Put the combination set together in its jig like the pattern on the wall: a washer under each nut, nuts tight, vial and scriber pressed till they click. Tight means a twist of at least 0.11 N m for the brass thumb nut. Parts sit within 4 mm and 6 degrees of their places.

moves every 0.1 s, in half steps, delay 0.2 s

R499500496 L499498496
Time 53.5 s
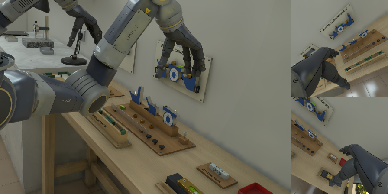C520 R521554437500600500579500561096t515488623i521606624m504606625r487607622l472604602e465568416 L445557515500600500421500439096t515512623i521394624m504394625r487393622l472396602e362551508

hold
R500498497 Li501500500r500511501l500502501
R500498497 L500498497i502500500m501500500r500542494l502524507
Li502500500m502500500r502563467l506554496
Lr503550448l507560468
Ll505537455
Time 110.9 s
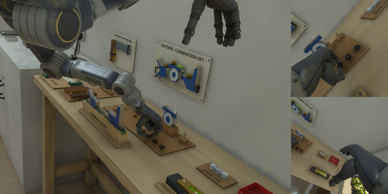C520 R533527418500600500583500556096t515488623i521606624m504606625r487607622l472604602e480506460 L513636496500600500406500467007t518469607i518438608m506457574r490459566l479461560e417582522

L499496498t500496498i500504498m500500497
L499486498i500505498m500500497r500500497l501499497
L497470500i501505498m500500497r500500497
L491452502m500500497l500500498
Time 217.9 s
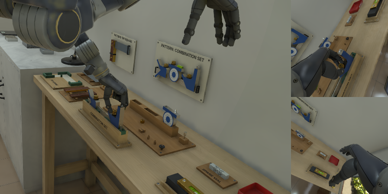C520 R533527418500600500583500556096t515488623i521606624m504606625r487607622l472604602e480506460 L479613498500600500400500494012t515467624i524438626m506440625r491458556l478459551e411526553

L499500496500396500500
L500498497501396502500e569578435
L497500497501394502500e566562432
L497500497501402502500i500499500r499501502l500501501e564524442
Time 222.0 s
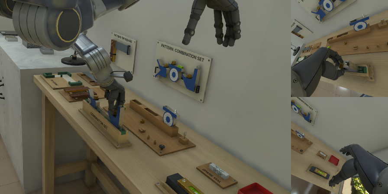C520 R533527418500600500583500556096t515488623i521606624m504606625r487607622l472604602e480506460 L479613497500600499467499406016t515469624i524436626m506438625r491459558l478459552e429554538

Lt500501500l501501505
Lr499501506
Lt500496500i500506499m500504500r499500507l500501506
Lt501496499i499504499m500501499r499500505l500500503
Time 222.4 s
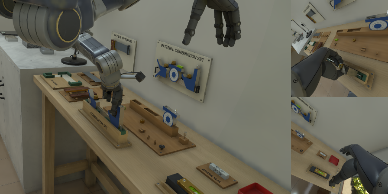C520 R533527418500600500583500556096t515488623i521606624m504606625r487607622l472604602e480506460 L479613497500600500492500400017t515469624i524436626m506438625r491460559l479460554e434555534

Lt501492498i499505499m500503499r500499500l501500500
Lt501491498m500502499r500500497l501500497
L499498498500510500500t501492498i499504499l501500497e505480506
L499498498502548499500t500492498i499506498m500503499r500500497e498440533
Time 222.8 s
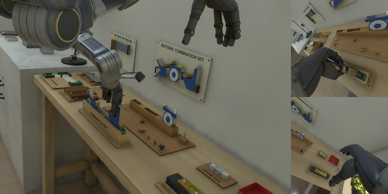C520 R533527418500600500583500556096t515488623i521606624m504606625r487607622l472604602e480506460 L479613497500600500491500400012t515467624i524439625m506440624r490460565l479461559e434555534

L497498500502586499500r500500497l500500498
L496498501500604500500t500494498l500500498
L496498501498608501500i499505499m500502500r500500497l500499498
L497498500500606500500l500499498e429418556
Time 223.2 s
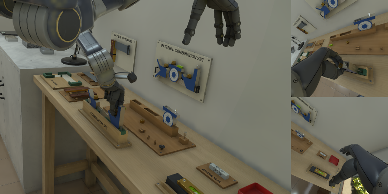C520 R533527418500600500583500556096t515488623i521606624m504606625r487607622l472604602e480505460 L479613497500600501459501409010t515465624i524440625m506441624r490460561l479461555e433545539

L497498500499606498500t501493498r500499498l500499498
L497498500500606500500t501492498i499506498m500503499r500499498l500499498
L497498500500596500500t501491497m500503498e444436520
L500498500499558498500r500499499l500499499
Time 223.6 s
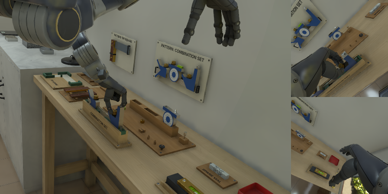C520 R533527418500600500583500556096t515488623i521606624m504606625r487607622l472604602e480505460 L479613497500600500406500467010t515466624i524440626m506441625r490460558l478460553e418529551

hold
Lt500493498m500502499r500499499
Lt500495499i499505499m500501500r499498499
L499498498
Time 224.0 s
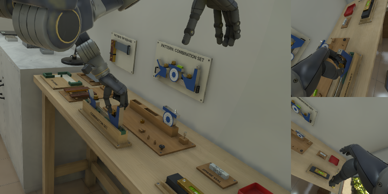C520 R533527418500600500583500556096t515488623i521606624m504606625r487607622l472604602e480506460 L479613498500600500401500512010t515465624i524440625m506441624r490459557l478458551e411520553

hold
L499498498500498500500t500497499i500502499r501500500
L499498498500494500500t500500499i500500499m500500499r501501500
L497500497500468500500t500502500i500498500m500499500
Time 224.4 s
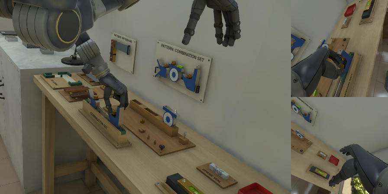C520 R533527418500600500583500556096t515488623i521606624m504606625r487607622l472604602e480506460 L479613498500600500401500511010t515466624i524440626m506441625r490457556l478458551e410520553

L499500496500432500500t500502500m500498500e513580494
L500498497500406500500m500498500
L500498497500398500500e561598460
L499500496501396502500i500499500r500500501
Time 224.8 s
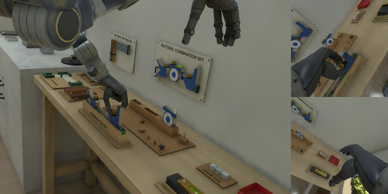C520 R533527418500600500583500556096t515488623i521606624m504606625r487607622l472604602e480505460 L479613497500600500403500477014t515468624i524438626m506439624r491458556l478458551e411529553

L500500497501394502500e573584437
L500500497501394502500l500500501
L499500498501394502500r499501502l501502502e566544435
L496500498501418502500l501502502e558504454
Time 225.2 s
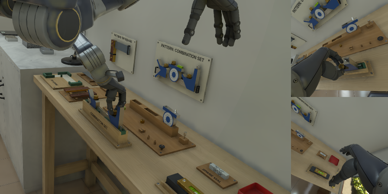C520 R533527418500600500583500556096t515488623i521606624m504606625r487607622l472604602e480506460 L479613497500600499447499415016t515468624i524437626m506438624r491458557l478458551e424550543

L497498497503462500500l500501502
L499500498r500500502
L497500500500500500500t500501501m500499501r500501503l500500502
Lr500502503
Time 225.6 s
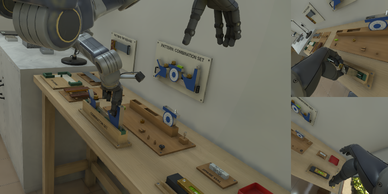C520 R533527418500600500583500556096t515488623i521606624m504606625r487607622l472604602e480506460 L479613497500600500491500400016t515469624i524437626m506438624r490459559l478460554e434554534

Lt500496501i500505500m500503501r500500506l501501505
L499500498500500500500t501495499i499504499m500502500r500499504
Lt500496499i500504499m500503500r500499503
Lm500502500
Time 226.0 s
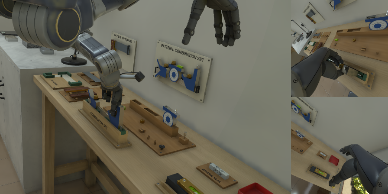C520 R533527418500600500583500556096t515488623i521606624m504606625r487607622l472604602e480505460 L479613497500600500491500400014t515468625i524439626m506439625r490460564l478461558e434555533

L500498500500524500500t500495499e503464516
L500498500500566500500t501491498i499505499m500503499r500500498l500500499e490430542
L497498500500596500500t501490497m500503498r500500497l501500497
L494498499500606500500
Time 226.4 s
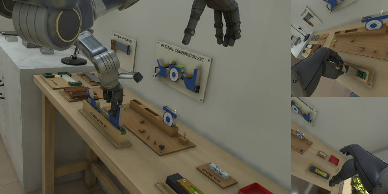C520 R533527418500600500583500556096t515488623i521606624m504606625r487607622l472604602e480505460 L479613497500600500478500402011t515466625i524440625m506441626r490460566l479461559e435552535

L496498501499606498500i499505498r500500497l501499497
L497498500499606498500i499506498r500500497e427420550
L497498500500606500500t501490497i498507498m500504498l500500498
L497498500500606500500t501489497m500505498r500500497l500500498e438414528
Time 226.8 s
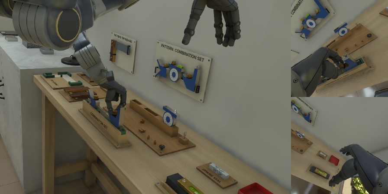C520 R533527418500600500583500556096t515488623i521606624m504606625r487607622l472604602e480505460 L479613497500600500415500447010t515465624i524440626m506441625r490460562l479460556e424537547

L500496500499582498500l500500498e452446517
L500496500499540498500r500499497l500499498
L500498500499510498500
Lt500494498i499505498m500502499l500499499
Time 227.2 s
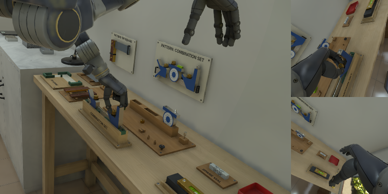C520 R533527418500600500583500556096t515488623i521606624m504606625r487607622l472604602e480506460 L478613498500600500401500510010t515465624i524440626m506441625r490460559l479460553e411521553

Lr500499499l500499499
Lt500495499i500504499
L499498498500496500500t500498500i500502500m500501500
L499498498500490500500t501500500i500499500m500499500r500501501l500501501
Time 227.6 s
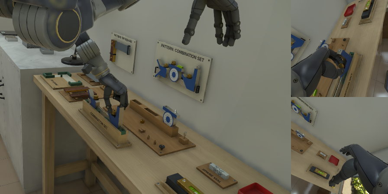C520 R533527418500600500583500556096t515488623i521606624m504606625r487607622l472604602e480506460 L479613498500600500401500512010t515465624i524440626m506441625r490459557l478459552e410521553

L500498497500460500500t500501500i499498500m500498500
L500500497500426500500t500503500i499497500m500497500e518586490
L499500496500404500500i500497500m500497500
L499498496500396500500i500498500m500499500e563594461
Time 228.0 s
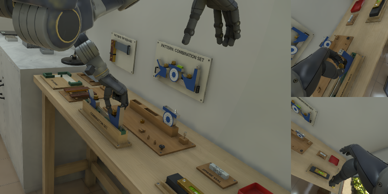C520 R533527418500600500583500556096t515488623i521606624m504606625r487607622l472604602e480506460 L479613497500600500400500490014t515467625i524438626m506439625r490459558l478460552e410526554

L500500497500394500500r500500502l500500502
L500500497501394502500i500501500r500500504e571580436
L497500497501394502500r500501503l501502503
L497500497501396502500m500499500r500502503l501502503e567536437
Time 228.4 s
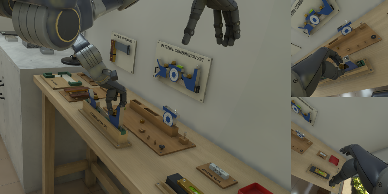C520 R533527418500600500583500556096t515488623i521606624m504606625r487607622l472604602e480506460 L479613497501600499435499424018t515469625i523435626m506437625r490460559l478460553e421546546

L497500497501428502500r500500502l501501503e555500460
L499498498503470500500r500500502
Lr500500502l500500502
Lr500500502
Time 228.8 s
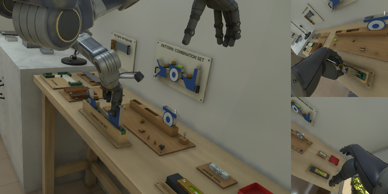C520 R533527418500600500583500556096t515488623i521606624m504606625r487607622l472604602e480506460 L479613497500600500491500400018t515469625i523436626m506437625r491461563l479461557e433555534

L499498498t500497499i500504499m500501500r499499502l500500502
Lt500496499i500505499m500505500
Lt500496500
Lt500497499i500501499m500500499
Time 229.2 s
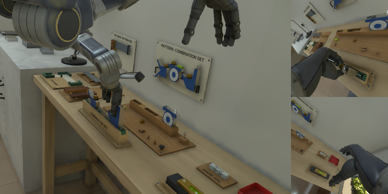C520 R533527418500600500583500556096t515488623i521606624m504606625r487607622l472604602e480505460 L479613497500600500492500400015t515468624i524439625m506437625r490460566l479461559e434555533

Lt501493498i499503499m500500499r500500498l501499498
Lt501492498m500501499r500500497
Lt501495499m500501500l501500497
L499498498500532500500i500503499r500500497l500500497e501458523
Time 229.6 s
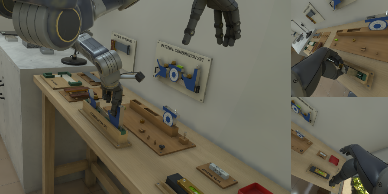C520 R533527418500600500583500556096t515488623i521606624m504606625r487607622l472604602e480505460 L479613497500600500491500400012t515466624i523439625m506439625r490460565l479461559e434555533

L498498501500574500500t500495498i500504499m500502499r500500497e487424547
L497498503500600500500t500494498r500500497l500500498
L496498501500606500500t500493498i499505499r500499497l501499498
L496498501500606500500t500492498m500502499l501499498
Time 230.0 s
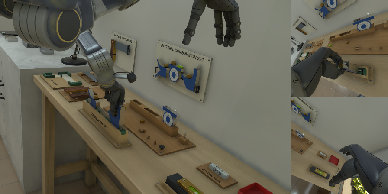C520 R533527418500600500583500556096t515488623i521606624m504606625r487607622l472604602e480506460 L479613497500600500457500410011t515466624i524440625m506439625r490460561l479460555e433547538

L497498500500606500500t501491497i499505498m500503499r500499497l500499498e426418551
L497498500499608498500t501490497i499506498l500499498
L497498500499606498500r500499498e435424525
L497496500499574498500i499507498m500504498l500499499e456456513
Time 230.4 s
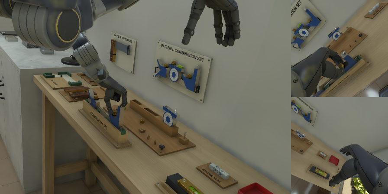C520 R533527418500600500583500556096t515488623i521606624m504606625r487607622l472604602e480506460 L479613497499600500405500468010t515465624i524440625m506440624r490459558l479459553e419532550

L500496500499532498500t500491497r500499499
Lt500492498m499503499r500499499
Lt500494499i499505499m499502500
hold
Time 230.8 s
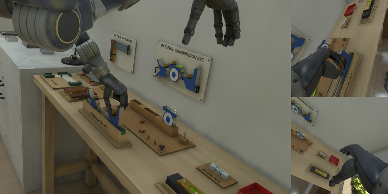C520 R533527418500600500583500556096t515488623i521606624m504606625r487607622l472604602e480506460 L478613498500600500401500512010t515465624i524440625m507440624r490458556l478458551e410521553

hold
L499500498500496500500t500496499i499503499m500501500
L499500498500486500500t500499500i500501500m500500499
L500500497500454500500t500501500i500499500m500499500
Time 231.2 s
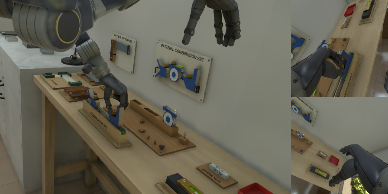C520 R533527418500600500583500556096t515488623i521606624m504606625r487607622l472604602e480506460 L479613498500600500401500511010t515465624i524440626m506440625r490458556l478458551e410521553

L500500497500420500500t500503500i500498500m500498500e521592488
L499498498500402500500i500497499m500497500
L500498497501396502500i500498500m500498500e568594454
L499500496501394502500m500501500e578586441
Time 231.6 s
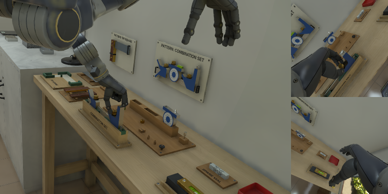C520 R532527418500600500583500556096t515488623i521606624m504606625r487607622l472604602e480506460 L479613497500600499405500469014t515468625i524438626m506439625r490458556l478458551e411533553

L499500496503394500500t501501500m500501500r500501502l500501501
L499500496501394502500e565568431
L497500497501400502500t500501500r500502503l500500503e567526440
L497500497501436502500m500499501r500502503l500500503e549498465
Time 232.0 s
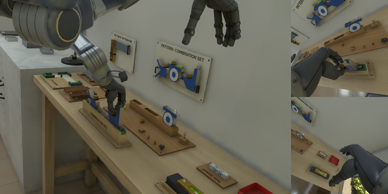C520 R533527418500600500583500556096t515488623i521606624m504606625r487607622l472604602e480506460 L479613497500600499454499411017t515469625i524436626m506438625r490458557l478459552e425552541

L499498498502476499500r500501506l500500503
L498500501500496500500l500501502
L497498500m501499500l501502504
Lt500496500i499505500m501504500r500500503l501502504
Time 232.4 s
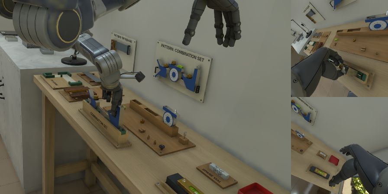C520 R533527418500600500583500556096t515488623i521606624m504606625r487607622l472604602e480506460 L479613497500600500492500400018t515470625i524436626m506437626r490460562l478459555e434555533

Lt500496499i499503499m500502499r500500502
Lt500497500i500504500m500503500
Lt500497499i500503499m500501499
Lt501494498i499505499m500503499r500499498l500499498
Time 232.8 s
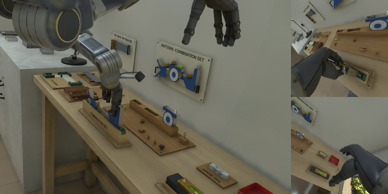C520 R533527418500600500583500556096t515488623i521606624m504606625r487607622l472604602e480506460 L479613497500600500492500400013t515467624i524439626m506440625r490460566l479461559e434555533

Lm500502499r500500497l501500497
L499500498500504500500t501495499l501500497
L499498498502540499500t501494499m500502500r500500497l500500498e499452524
L500498500502582499500t501493498i500505498m500503499r500500497l500500498e484420550
L497500503500602500500t501492498r500500497l500500498
L496500501498606501500r500500497l501499498
